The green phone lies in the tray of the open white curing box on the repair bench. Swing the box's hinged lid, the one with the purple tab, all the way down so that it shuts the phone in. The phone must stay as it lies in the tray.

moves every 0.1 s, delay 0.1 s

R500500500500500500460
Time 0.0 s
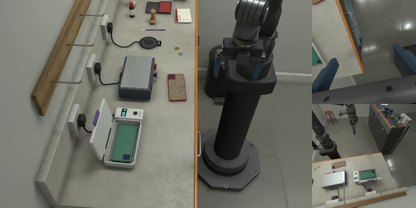C549 R562676427500600500600500492110

R494501499500502500460
R485503498499506501460
R474505496498511502460
R466506495498515503460
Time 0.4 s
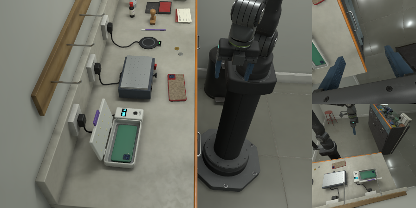C549 R558677427499600499599501486070

R460508494498517503460
R458507494497518504460
R459508494497518504500
R458508494497518504500
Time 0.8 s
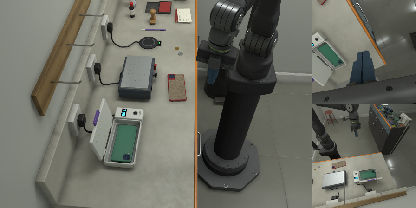C549 R541680424494600496592504461000

R458508494497518503500
R457508494497518503500
R459508495497517504500
R459509495497517504500
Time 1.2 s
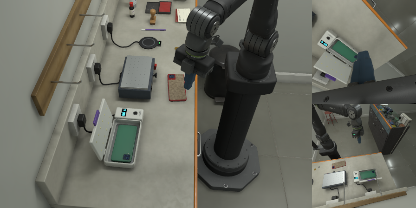C549 R522684422489599495578506438000

R459509495497518504500
R459509495498517504500
R459508496498517504500
R459509495497517503500
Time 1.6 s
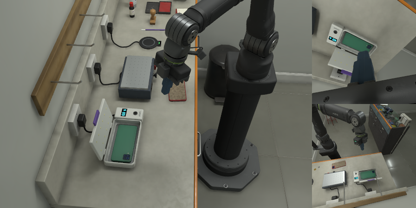C549 R505688420482598495559507420000

R458510495497518503500
R459510496497518504500
R458511496497518504500
R460510496497517504500
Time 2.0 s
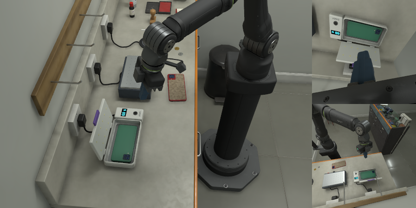C549 R487692418476597497535505406000

R459512497498517504500
R460512498497517504500
R460514498497518504500
R462515499497518503500
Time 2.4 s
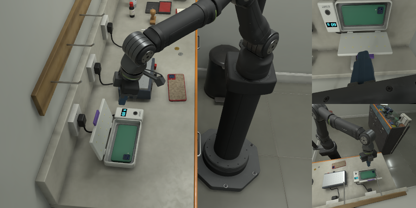C549 R471696417472596500513504401000

R468515499498514503500
R477511501499510503500
R488507500499506502500
R495503500
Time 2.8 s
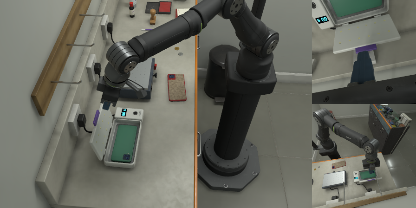C549 R457702417468595504490500401000

hold
R500500500500500500500
hold
R496501500500500503500
R488504500501500507500
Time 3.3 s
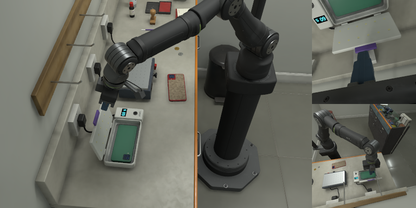C549 R456703417468595504489500401000

R480509501501500510500
R474513502501499511500
R472514502501499511500
R475516502501500511500
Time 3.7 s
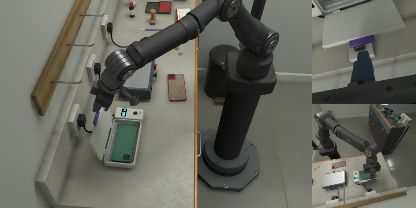C549 R447707418454589505490500401000

R480517502501500508500
R486520502500500504500
R496518500
R509511499
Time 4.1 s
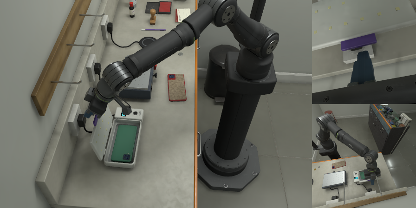C549 R440714419446584506490500401000

R519505498
R524499498
R530501497
R536504496
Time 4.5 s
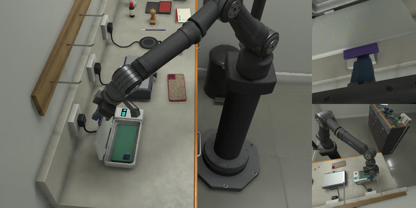C549 R448716418446584505490500401000

R540509496
R539514496
R538519496
R535523497
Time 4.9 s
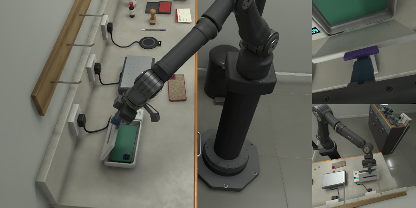C549 R464721416446584505490500401000

R529526497
R523527498
R518527498
R512524499
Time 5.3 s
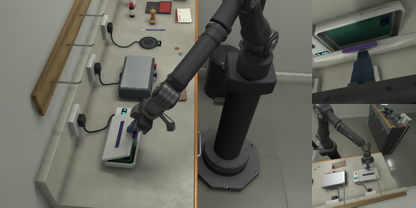C549 R476732415446584505490500401000

R508520499
R504515500
R502510500
R501507500
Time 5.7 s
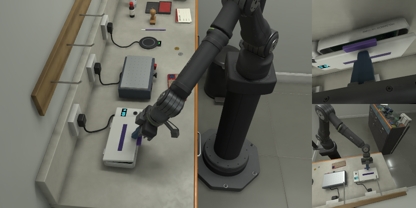C549 R479740415446584505489500401000

R501505500
hold
R500502500
R500502500
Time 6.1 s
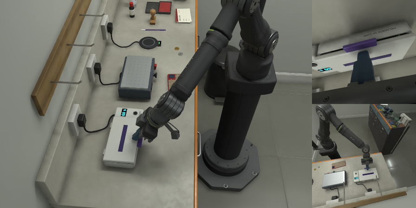C549 R479742414446584505490500401000

R500502500
R500501500
R500502500
R500502500
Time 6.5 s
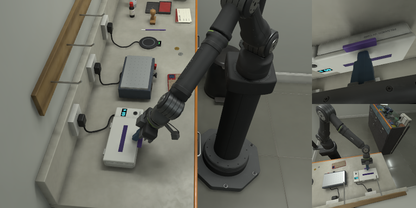C549 R479742414446584505490500401000

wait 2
R501493500500500500540
R503483500500500500540
R507470499500500500540
R512464498500500500540
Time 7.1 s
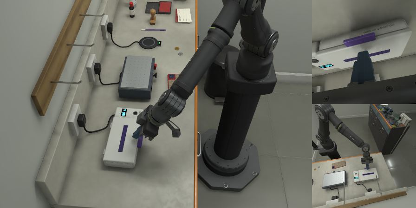C549 R480738414446584505489500401000

R518462498500500500540
R522465498500500500540
R518475499500500500540
R514483499500500500540
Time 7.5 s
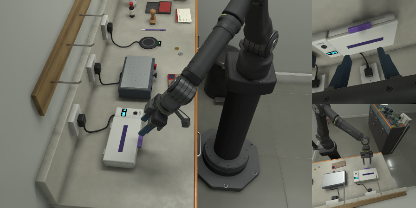C549 R487724414446584505490500401053

R507493499501500500536
hold
hold
hold
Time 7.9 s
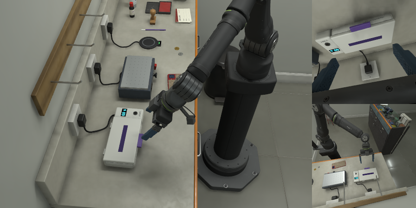C549 R491719413446584506490500401110

R500500500
hold
hold
hold
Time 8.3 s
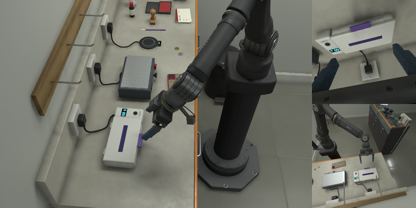C549 R491719413446584506490500401110

hold
hold
hold
hold
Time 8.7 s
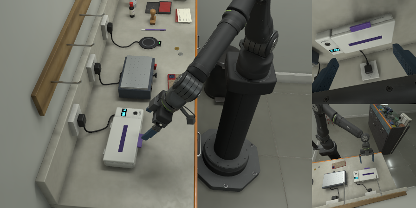C549 R491719413446584506490500401110

done
